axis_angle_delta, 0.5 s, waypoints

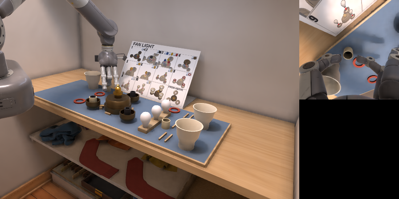R 595 386 58, 0 0 -100, -34 -94 0, 40, tips 0 -33 158, 30 122 159, 0 30 160, -30 125 157. Base. Camera 77 -646 440, 57 73 -38, 80 -60 6

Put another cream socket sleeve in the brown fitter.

position: 0.1 0.2 -2.1; gripper: 4.0; thumb: 0.0 0.1 0.0; index: 0.0 0.4 -0.4; middle: 0.0 0.0 0.0; ring: 0.0 0.0 0.0
base: 0.0 0.0 0.0
